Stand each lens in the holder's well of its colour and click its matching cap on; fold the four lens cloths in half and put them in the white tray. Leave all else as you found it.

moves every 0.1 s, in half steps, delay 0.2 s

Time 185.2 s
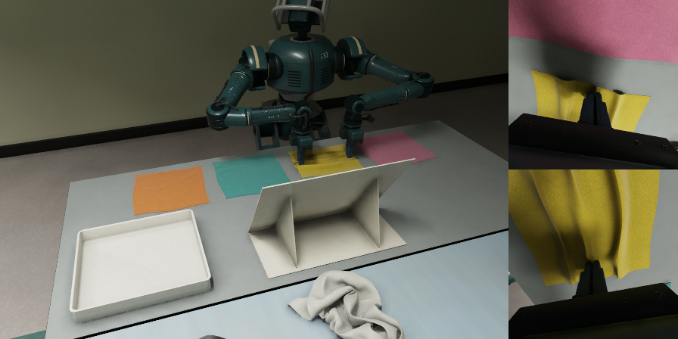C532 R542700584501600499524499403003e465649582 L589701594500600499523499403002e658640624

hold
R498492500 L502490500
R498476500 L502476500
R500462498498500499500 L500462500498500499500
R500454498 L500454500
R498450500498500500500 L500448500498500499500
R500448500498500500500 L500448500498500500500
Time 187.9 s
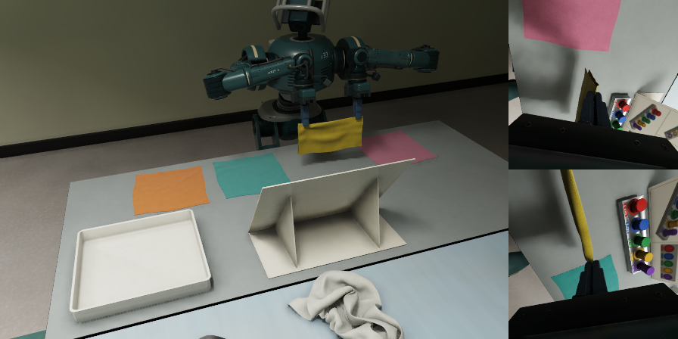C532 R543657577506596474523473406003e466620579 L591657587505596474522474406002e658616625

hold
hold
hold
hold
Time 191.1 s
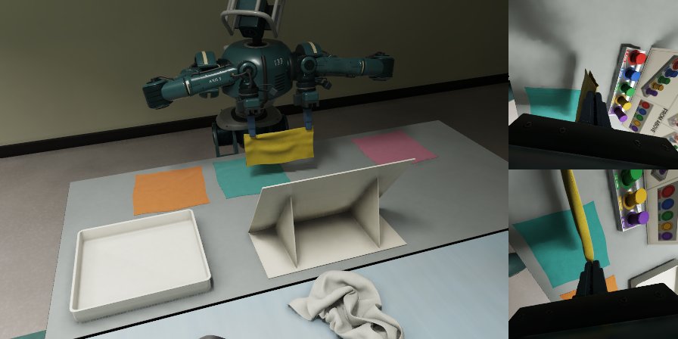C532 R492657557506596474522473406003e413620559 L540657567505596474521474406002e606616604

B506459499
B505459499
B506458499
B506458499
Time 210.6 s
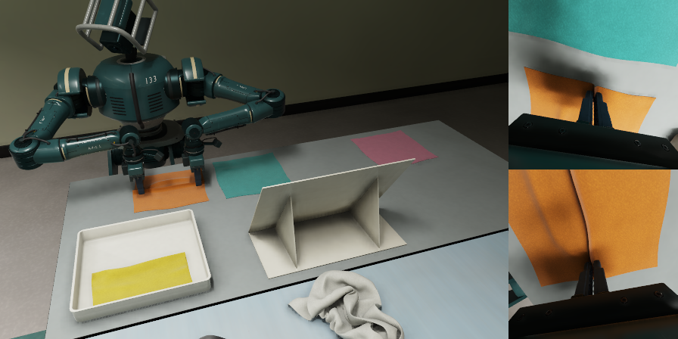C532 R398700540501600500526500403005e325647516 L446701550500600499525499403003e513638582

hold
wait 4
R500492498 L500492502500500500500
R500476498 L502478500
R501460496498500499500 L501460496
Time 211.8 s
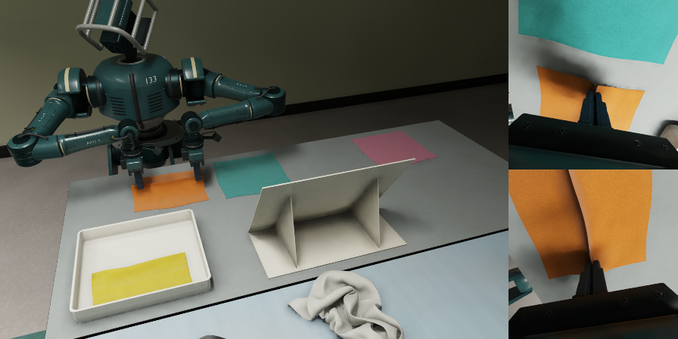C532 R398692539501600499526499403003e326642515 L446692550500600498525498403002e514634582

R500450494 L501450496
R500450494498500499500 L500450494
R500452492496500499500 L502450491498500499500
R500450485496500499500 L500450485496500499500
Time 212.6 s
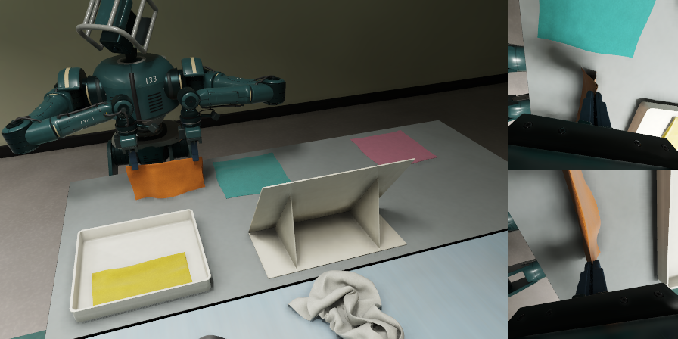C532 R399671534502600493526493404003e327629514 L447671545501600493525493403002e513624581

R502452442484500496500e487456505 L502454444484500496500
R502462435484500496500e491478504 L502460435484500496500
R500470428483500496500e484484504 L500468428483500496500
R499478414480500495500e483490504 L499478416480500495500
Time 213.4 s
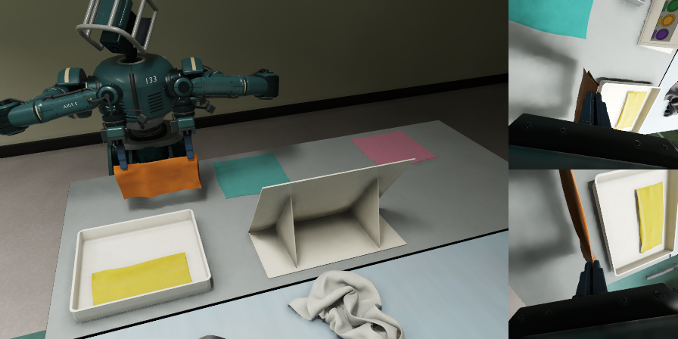C532 R400656504508595470525469408003e320618516 L447656516508595471525470408002e505618569

R495502390478498493500 L494502394478498493500
R494502386478498493500 L495502392478498495500
R495500390478498495500 L495500392478498495500
R495500390478498495500 L495500392478498495500
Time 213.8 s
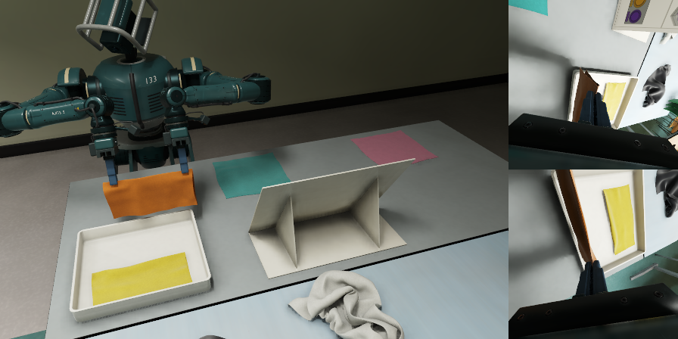C532 R399656481513590458525456414003e318621516 L446656494512590458524456414002e497619561

R495502392480498495500 L494500396478498493500
R499504391480498493500 L496502396478498493500
R501504392478498493500 L500504397478498495500
R504506402480498495500 L504506404481498497500
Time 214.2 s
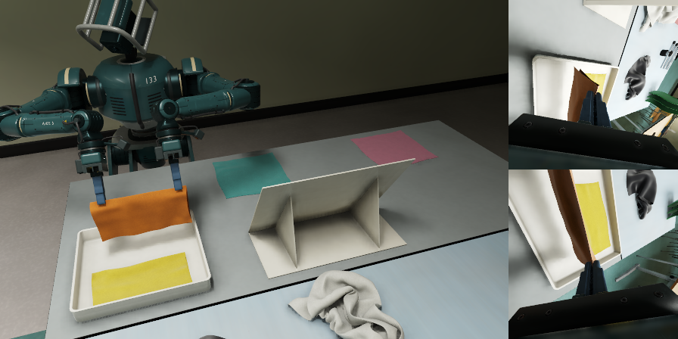C532 R399656458517582446524443421003e320624515 L445656471517582445523443421002e488620553

R506506412483498496500 L507508414482498494500
R509508421484498496500 L509510421484500496500
R512512427486500495500 L512510427486500495500
R515514430486500495500 L515512430487500497500
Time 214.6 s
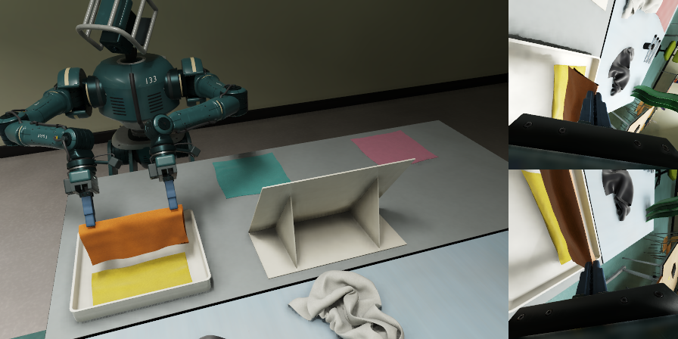C532 R400657438521574436523433430003e326627514 L446657452520574436522433430002e478623547

R516514432487500497500 L516514432487500497500
R518514440489500497500 L518514440489500497500
R517512446491500496500 L515512447491500496500
R513510462493502498500 L513510462493500498500
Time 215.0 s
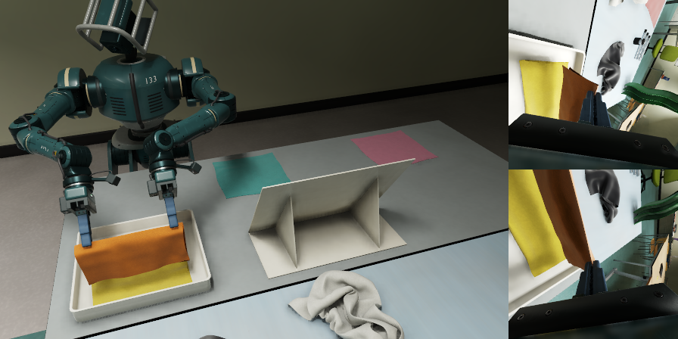C532 R403659423523568430521426436003e338630514 L449660437522568430521426436002e469626543

R508508475493502498500 L510508475493500498500
R505504488496500499500 L505502488496500499500
hold
L502500500
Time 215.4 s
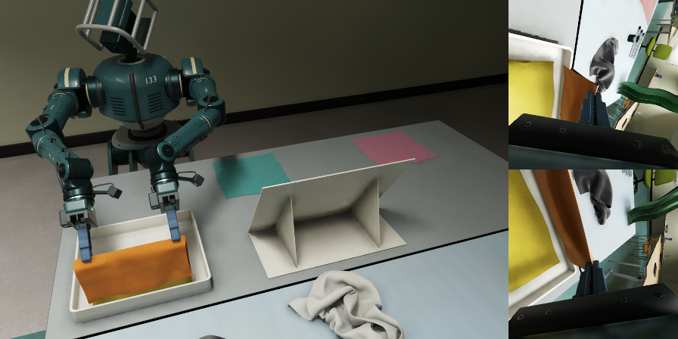C532 R405661416524564427519423439003e345631515 L451661430523564427519423439002e464628541

hold
hold
hold
hold
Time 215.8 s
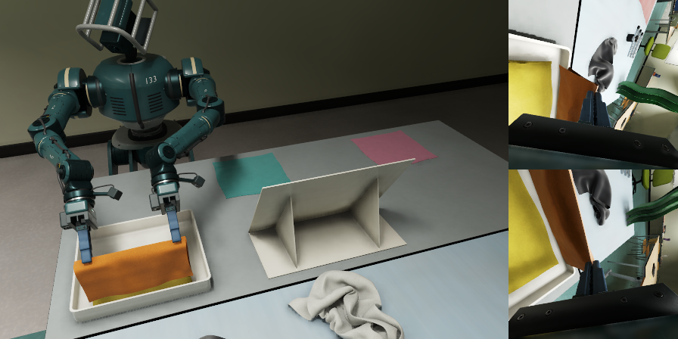C532 R406661416524564427519423439003e345631515 L452661430523564426519423439002e464628541

hold
hold
L500500500
hold
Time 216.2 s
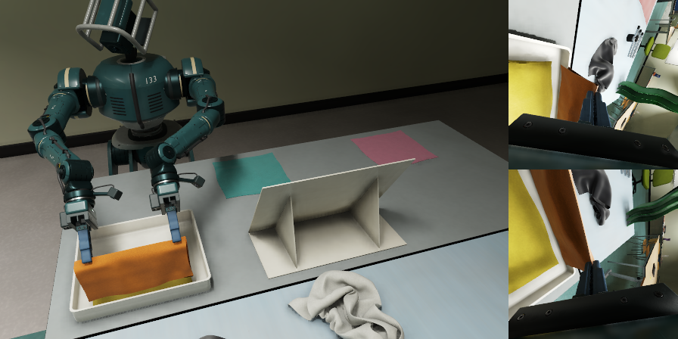C532 R406661416524564427519423439003e345631515 L452661430523564426519423439002e464628541

hold
hold
hold
hold
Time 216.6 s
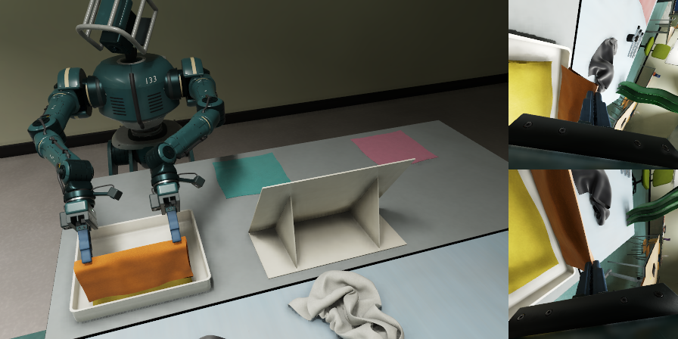C532 R406661416524564427519423439003e345631515 L452661430523564427519423439002e464628541

hold
R500510500 L500510500
R500520500 L500522500
R500528500 L500530500
R499528502 L499530502
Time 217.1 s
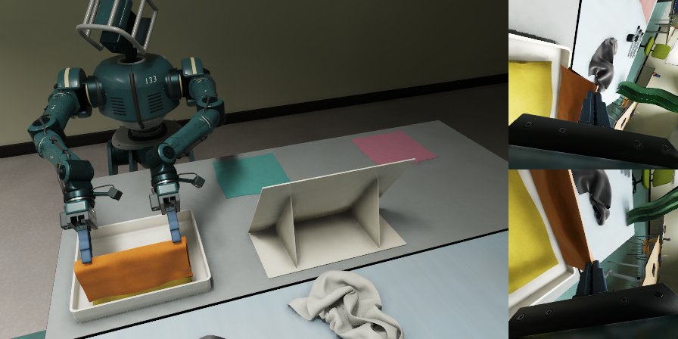C532 R406663416524564427519423439003e345632515 L452663430523564427519423439002e464629541

R497528505 L497528505
R498528509 L498526509
R496526516502500500500e475506498 L496526516502500501500
R493524522 L495524522
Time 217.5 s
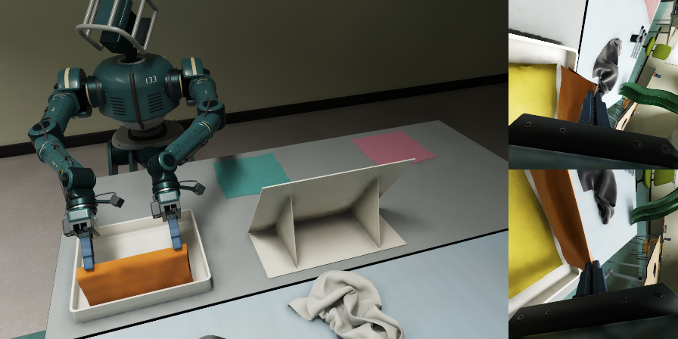C532 R405668416524564427519423439003e344635515 L451669430523564426519423439002e465632541

R492522525502500501500 L494522524
R494524524502500501500 L494522524502500500500
R493522522502500501500 L494524524
R491522523504500501500 L494524524504500501500
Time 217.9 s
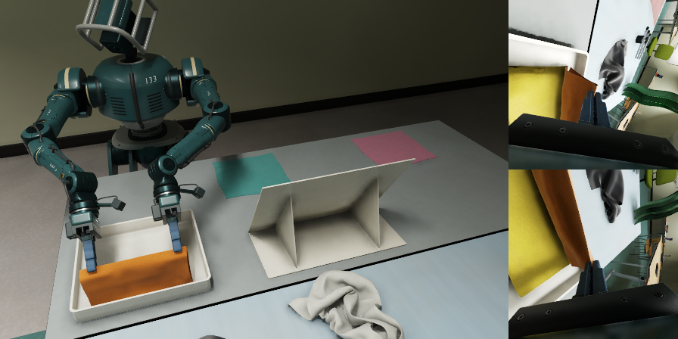C532 R404673421524565428520424438003e337637514 L450674435522565427520424438002e470633543

R491522523 L492524525
R494524524 L493522522
R492524525502500500500 L493522522502500500500
R492522525502500501500 L494522524502500501500
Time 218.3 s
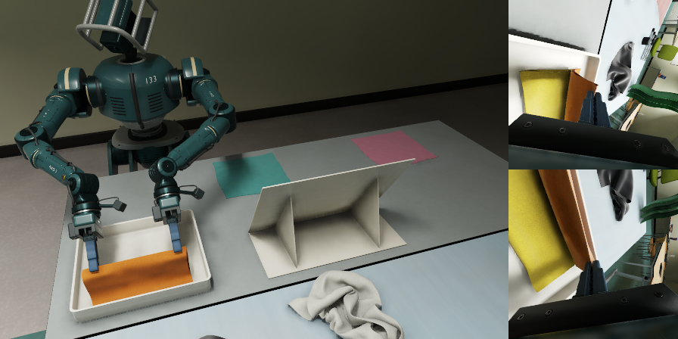C532 R402678426523566429520425437003e332639515 L448679440522566429520425437002e473635545

R493520522502500501500 L492522525502500501500
R493522522502500501500 L494522524
R491524523 L493522522502500501500
R492524525502500500500 L494524524504500501500
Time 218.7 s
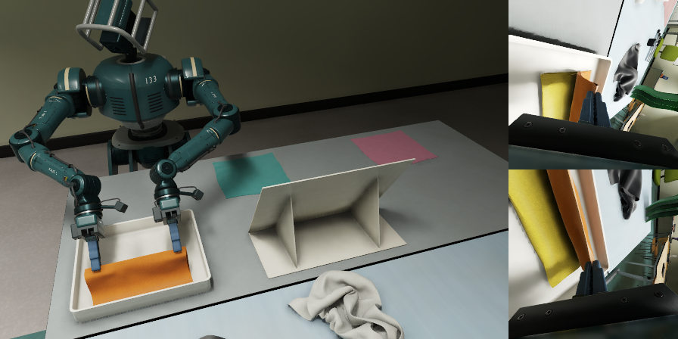C532 R401683431523567430520426436003e327641515 L447683445521568429520426436002e476637546

R492522525502500501500 L492524525
R494522524504500501500 L492522525
R494524524 L494522524502498500500
R493522522502500501500e484504504 L493524522504500501500
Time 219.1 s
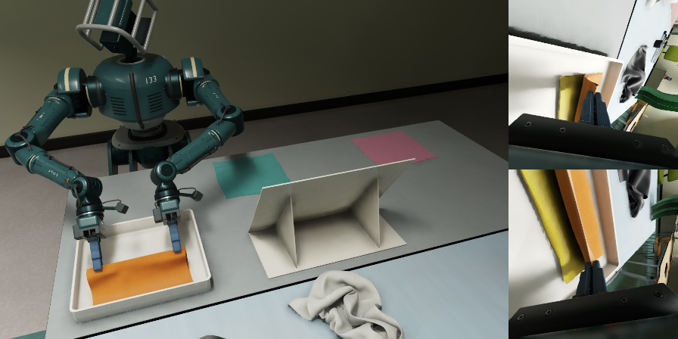C532 R399688436523569431521427434003e323643516 L445688450521569431521428434002e479639547

R495518520e486500503 L494520518
R495512514 L496514516
R496508507
R499504502
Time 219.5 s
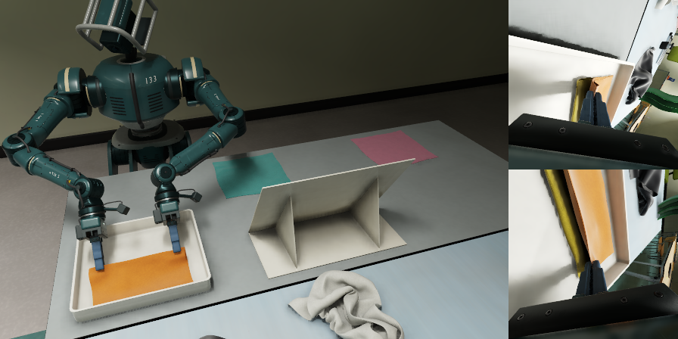C532 R398692440522570432521428433003e321644516 L444692454521570432521429433002e480640548

hold
L500500500
hold
R500500500500500500514 L500500500500500500515
L500500500500500500514
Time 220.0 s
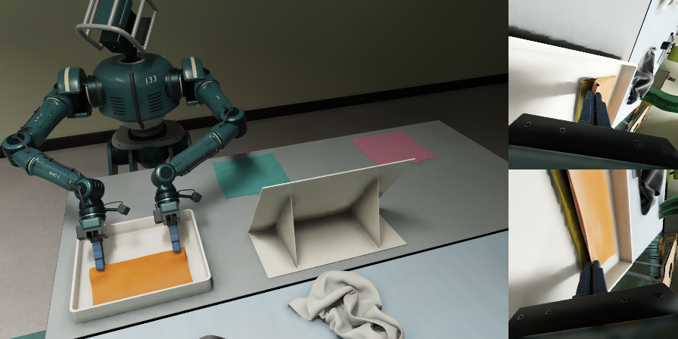C532 R397693441522570432521429433003e320644516 L443693455521570432521429433002e480640548

hold
hold
hold
hold
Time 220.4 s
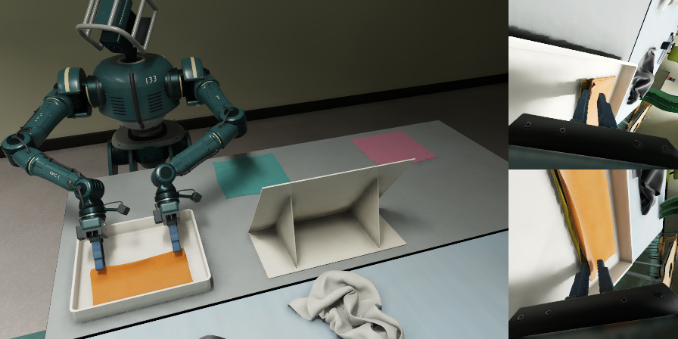C532 R397693441522570432521429433017e320644516 L443693455521570432521429433016e480640548

R498500509 L498500509
R494498518 L494500518
R493498522 L493498522
R493496520502500500500 L493494520
R495488520504500501500 L494486518504500501500
R496474517507500502500 L494474518509500502500e509476502
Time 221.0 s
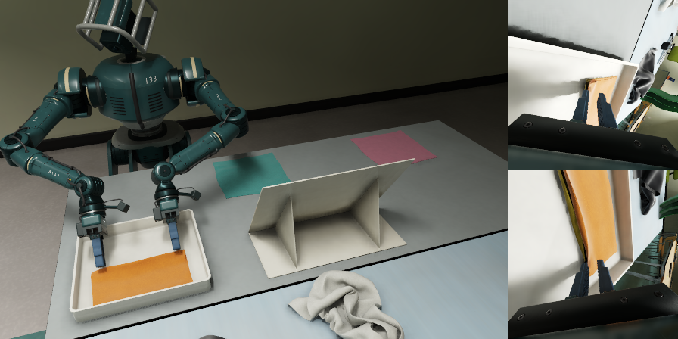C532 R396692444522570432521429433017e317644517 L442693459521570432521429433016e482640549

R494456518511500503500 L496458517511500503500e506468499
R495444522516500504505 L495448522516498504505e506464500
R494446534520500505500 L494446534518500506500
R492456551520500507503 L491454552520500507500
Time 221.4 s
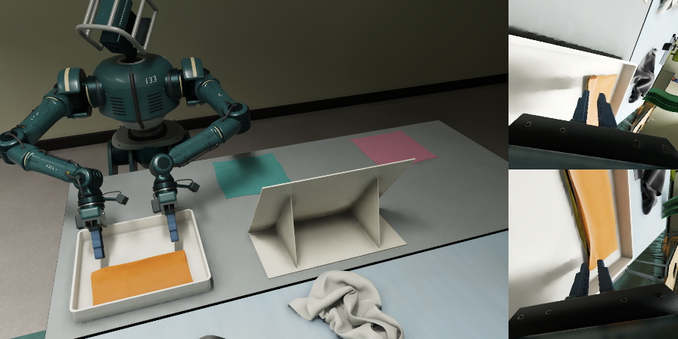C532 R395685448521574437522433429017e315639517 L441686462519575436523433429017e484634550

R490470573522502507500 L490470573522500507500
R489482594522502507505 L490482591524500506506
R487490604524502506500e477484506 L489492602524502506500
R488492608524502506504e479484505 L490494606524502506504
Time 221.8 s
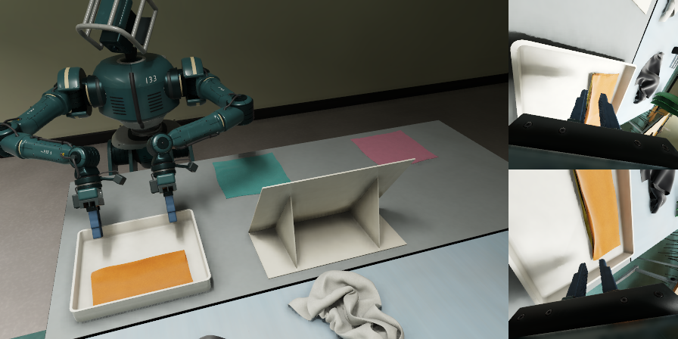C532 R393677461517584449525446420027e312634517 L439677475515584448525446420025e489629553

R492496607524502506500e490488502 L492496605524500506500
R492502607525502508500e496496501 L494500605524500506500
R495504611527500508500e500496500 L497504608527500508500
R500508612527500508500e508500498 L499510610527502508500
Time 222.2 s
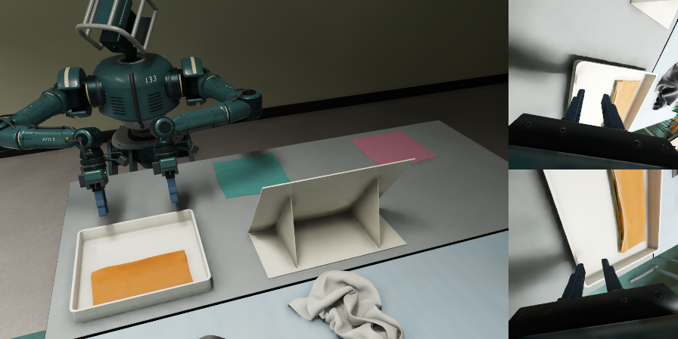C532 R390676484512592463527461412032e309631518 L437676497511592463527461412031e495628558

R503512611527502508500e516506496 L502514607527502508500
R505518608527502508505e521510495 L504518604527500508505
R507520599526502506500e521510495 L506520597526500506500
R506518589522502507500 L508520587524500504497
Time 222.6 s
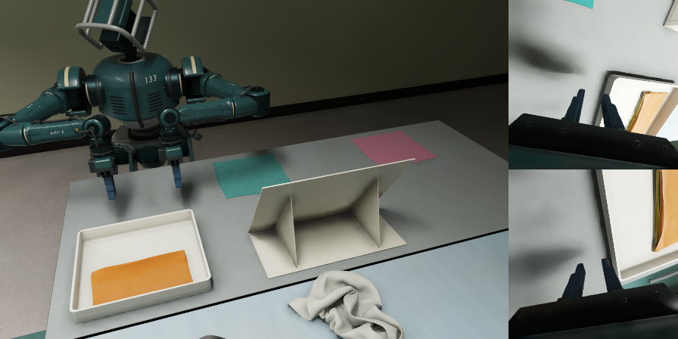C532 R390678507506598480528479406032e311632517 L437678519505598480527480406032e502629564

R507514575520502505497 L506516573520500505500
R507514558516502504500 L504512557516500504500
R504510540511500501500 L504508538511500503500
R502506524506500500500 L502506524507500502500
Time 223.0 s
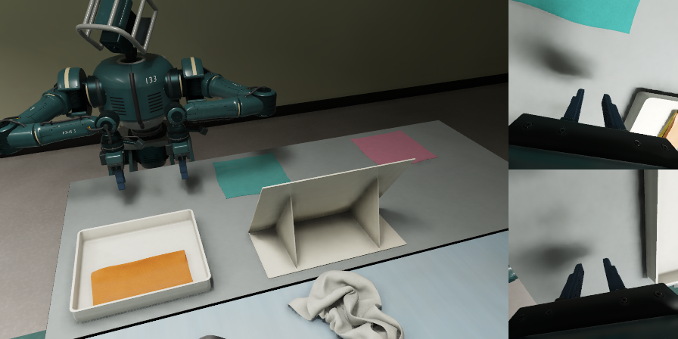C532 R390681524501600495527495404034e315635516 L438681537501600495527495404033e506632570

R501502512 L501504512
hold
hold
hold
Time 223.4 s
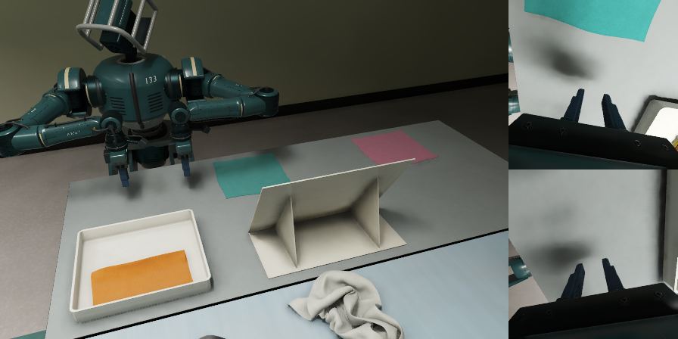C532 R391682529501600499527499404034e316635516 L438682541499600499527499404033e507632571

B500501500
B499504500
B499508500
B498512501
B498515501
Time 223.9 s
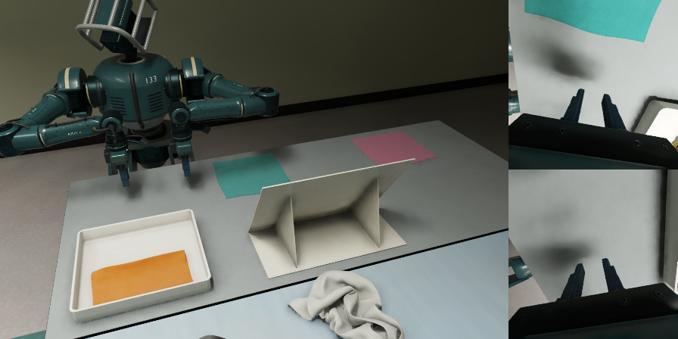C532 R392682529501600499527499404034e317635517 L439683541500600499527499404033e509632571

B497519501
B496523501
B496526501
B496529502
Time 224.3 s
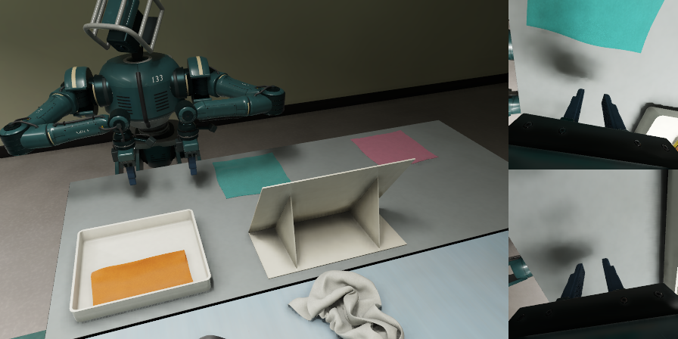C532 R398682532501600499527499404034e325635519 L446682544500600499527499404033e516632575

B495532502
B495534502
B494536501
B494537502
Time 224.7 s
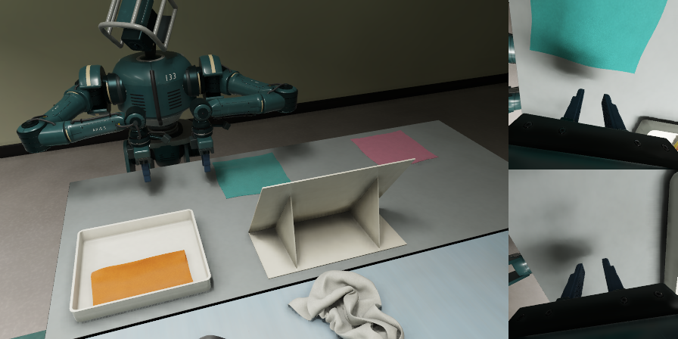C532 R411682536501600499528499404034e338635524 L458683549500600499528499404033e529632580

B494538502
B494539502
B494539502
B494540502
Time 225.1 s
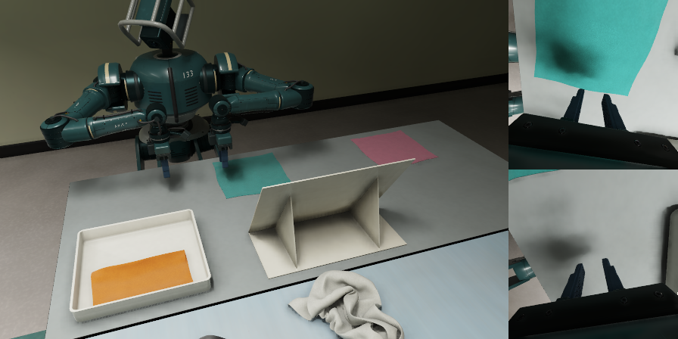C532 R426682543501600499528499404034e353635530 L473682555500600499528499404033e544632587

B494539502
B494538502
B494536502
B495535502
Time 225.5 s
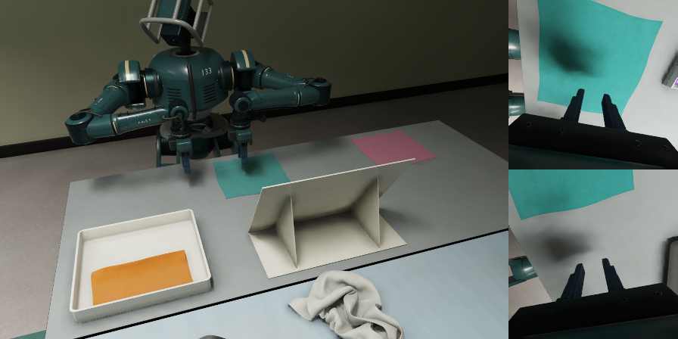C532 R442682549501600499529499404034e369635535 L490683562499600499529499404033e560632594

B495532502
B495530501
B496527501
B497524501
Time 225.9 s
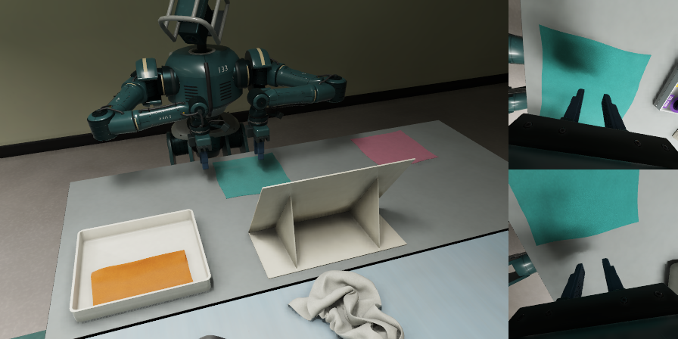C532 R456682554501600499530499404034e383635541 L503683568499600499529499404033e573632600

B497520501
B497517501
B498513501
B499509501
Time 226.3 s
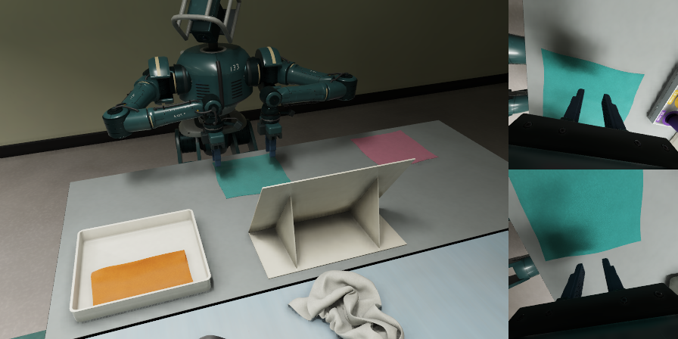C532 R466682558501600499530499405034e392635544 L513683572500600499530499404033e582632604

B499505500
hold
hold
hold
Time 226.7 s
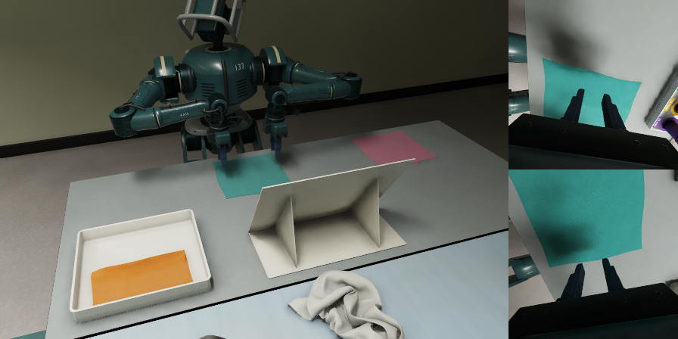C532 R469682560501600499530499405034e394635545 L516683573499600499530499405033e584632605

hold
hold
R500512500 L500512500
R502524501 L502524501
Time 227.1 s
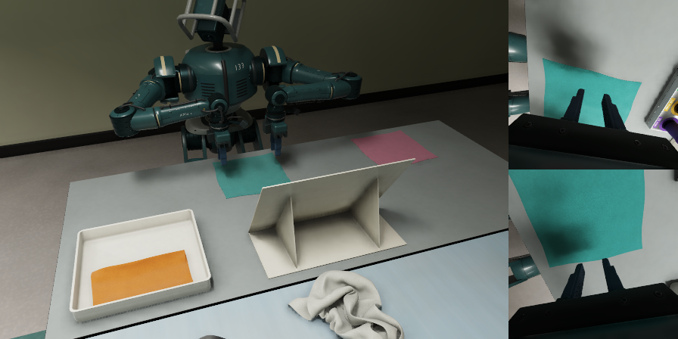C532 R469682560501600499530499405034e394635545 L516682573500600499530499405033e584632605

R503540503 L503540503
R505548503 L503548503
R505550503 L505550503
R502546501500498502500 L505546503
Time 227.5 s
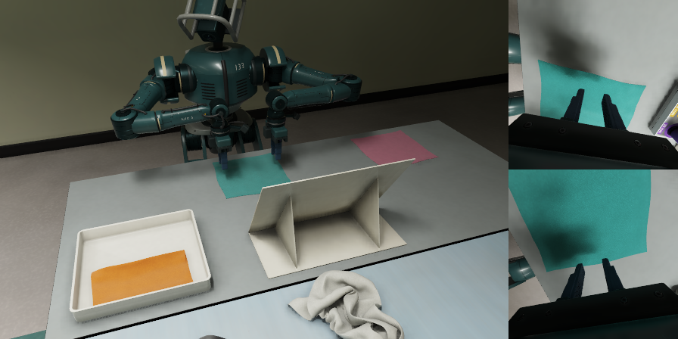C532 R469690560501600499530499405034e395639545 L516690574500600499530499405033e584636606

R502538501 L503538503
R502528501 L500528502
R500518502 L500520500
R500514500 L502514500
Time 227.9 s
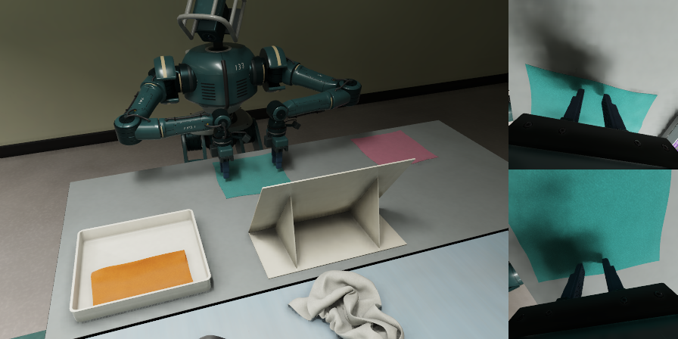C532 R470698560500600499531500405034e396644546 L517698574500600499530499405033e585640607

R500514500 L500512500
R500512500 L500512500
R500508500 L500508500
hold
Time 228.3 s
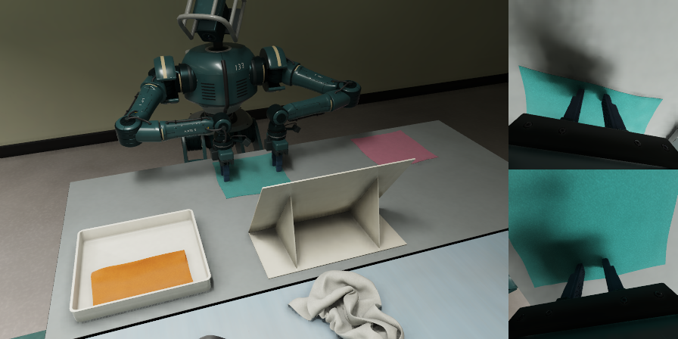C532 R470700560500600499531499405034e396645546 L517701574500600499530499405033e585641607

hold
R500506500502500500495 L500504500502500500495
hold
L500504500500500500500
R499506502500500500500
R498506500500500500494 L500504500500500500495
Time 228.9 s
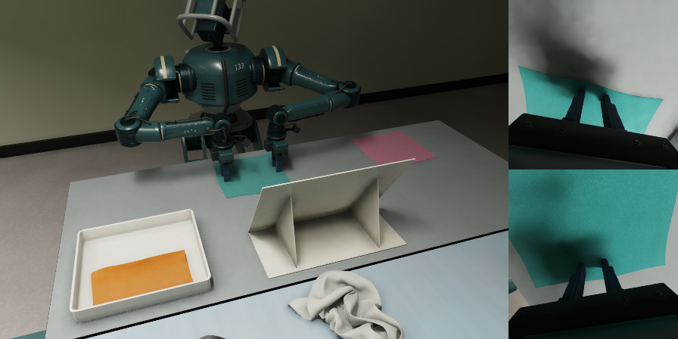C532 R470700560501600500530499405030e395645546 L517701574500600500530500405029e584641607

hold
hold
hold
R500504500500500500494 L502504500500500500494
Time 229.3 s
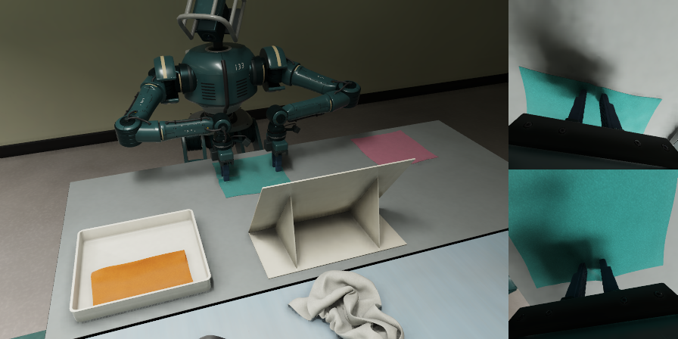C532 R470700560501600499531499405025e395645546 L517701574500600499530499405025e584641607

hold
hold
hold
R500504500500500500495 L500504500500500500495
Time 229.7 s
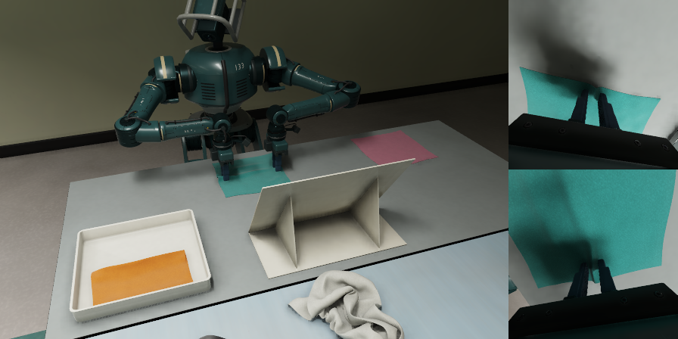C532 R470700560501600499531499405019e395645546 L517701574500600499530499404019e584641607

hold
hold
hold
R500504498500500500495 L500504500500500500495
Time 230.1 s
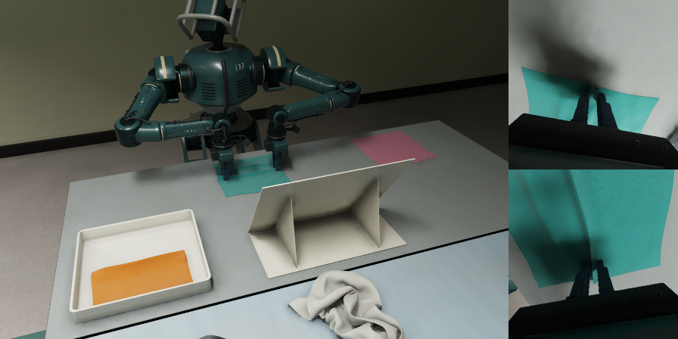C532 R470700561501600499531499405015e395645546 L517701574500600499530499404015e584641607

hold
L502504500502500500497
hold
R498504499500500500497 L502504500500500500497
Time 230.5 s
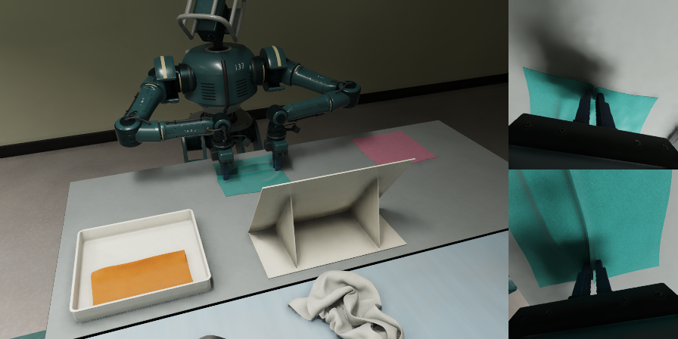C532 R470700561501600499531499405010e395645546 L517701574500600499530499404007e584641607

hold
L500506502500500500505
hold
R500504498500500502495 L500506502502500500495
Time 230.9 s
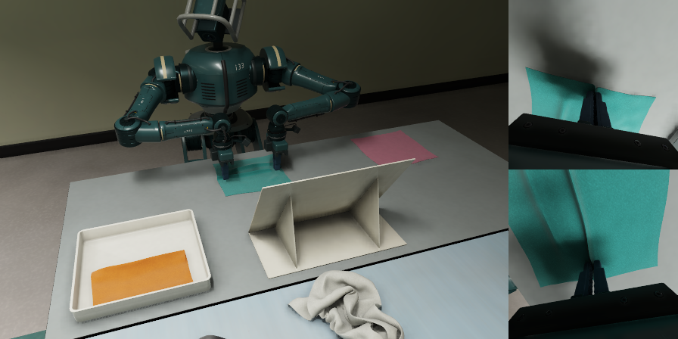C532 R470700560501600499531499405005e395645546 L517701574500600499530499404004e584641607

hold
R500504498
hold
hold
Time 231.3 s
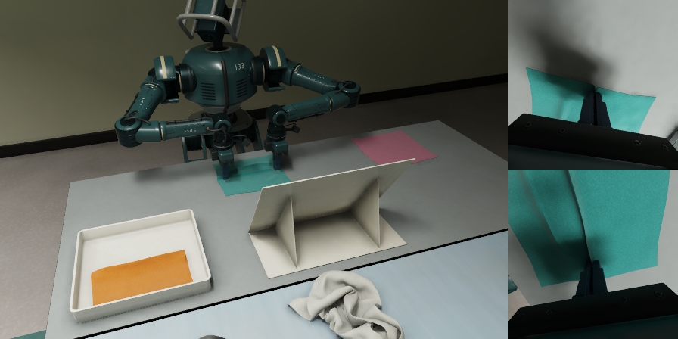C532 R470700561500600500531500405003e395645546 L517701574500600499530499404002e584641607

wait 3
R500494498 L502496501
R500486498 L502486501
R498478500 L500478500
R498474500 L500474500
R500476498 L502476500
R500482500 L502482500
